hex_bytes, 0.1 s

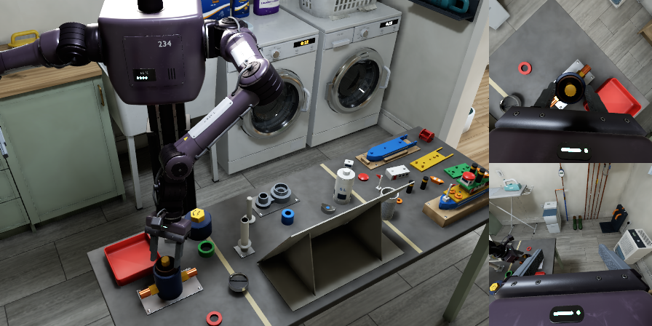R -589 631 800, 44 52 -73, -86 0 -51, 110. L -203 969 807, -12 93 -35, -95 0 32, 58. Base. Camera 1107, 1 62 78, 100 -1 0

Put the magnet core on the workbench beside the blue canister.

800800800800800800000802800806800800800D57800800800
